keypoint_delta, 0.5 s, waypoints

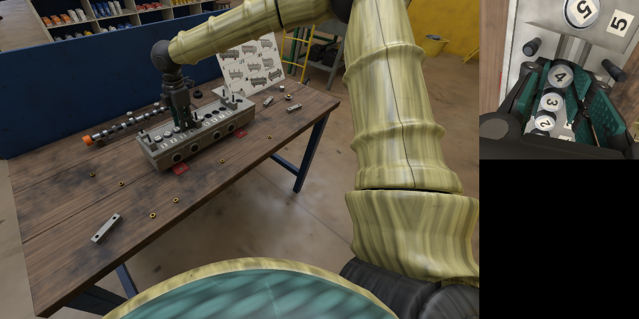R -206 452 609, 0 100 1, 68 1 -74, 28. Base. Camera 571, 0 73 68, 100 0 0

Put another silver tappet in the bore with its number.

R500500500493501508507501493 B500500500
